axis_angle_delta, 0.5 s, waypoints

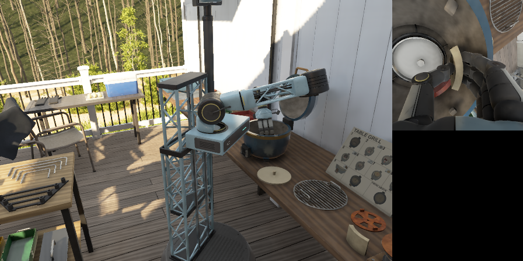R 222 416 165, 30 -31 -90, 30 -87 40, 11, tips 0 -17 175, 30 14 177, 0 17 178, -30 14 178. Base. Camera 690 -1177 894, -49 78 -38, 86 51 -5

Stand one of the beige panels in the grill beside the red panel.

position: 0.0 -0.1 -4.4; rotation: -0.93 -0.33 0.15 3.0; gripper: 0.0; thumb: 0.0 1.0 -0.4; index: 0.0 -0.3 -0.1; middle: 0.0 -0.6 -0.2; ring: 0.0 -0.4 -0.2
base: 0.0 0.0 0.0
